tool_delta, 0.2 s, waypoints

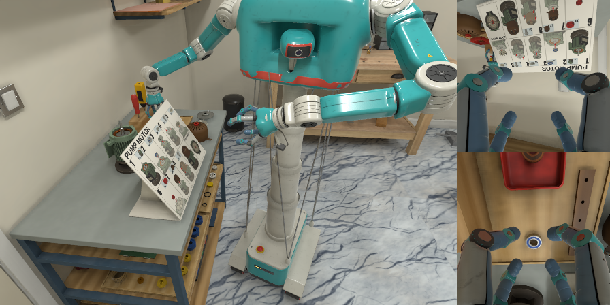R -379 601 1229, -1 100 0, 60 1 -80, 47, tips 0 -30 123, 30 0 123, 0 30 123, -30 0 123. L 22 396 715, -81 42 41, -6 63 -77, 70, tips 0 42 123, 42 0 123, 0 -41 123, -42 0 123. Base. Camera 1528, -2 56 83, 100 3 0

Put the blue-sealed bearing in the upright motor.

R479522525500500500500i500500500m500499500r500500500 L500500500500500500501t500501500i500500500m500499500r500500500 B500500500
